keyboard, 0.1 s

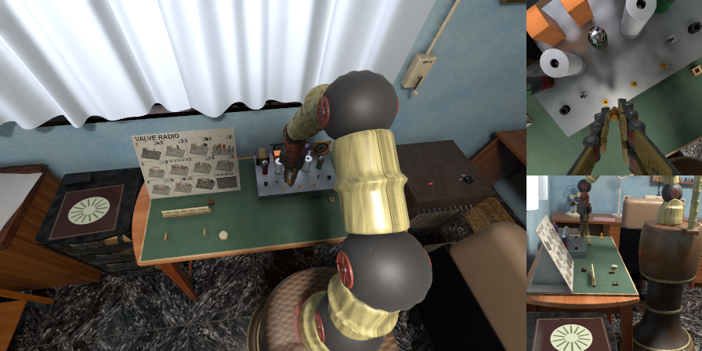R 113 819 554, 1 100 -1, 92 -2 -39, 12. Base. Camera 959, 0 82 58, 100 0 0

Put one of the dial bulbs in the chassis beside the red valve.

> a20 r1 w5 q4 x12
